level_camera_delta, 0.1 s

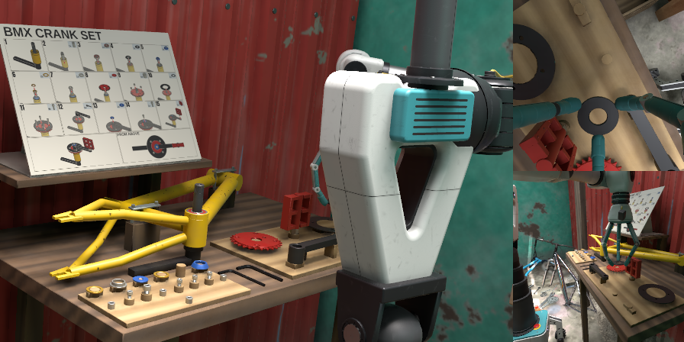R 222 415 1651, 0 100 0, -22 0 -98, 43, tips 0 -28 199, 25 13 200, -24 13 200. Base. Camera 531, 2 22 98, 99 -11 0

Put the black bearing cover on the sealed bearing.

R448479470499500500485t500502500i496499499m503499499 B500500500
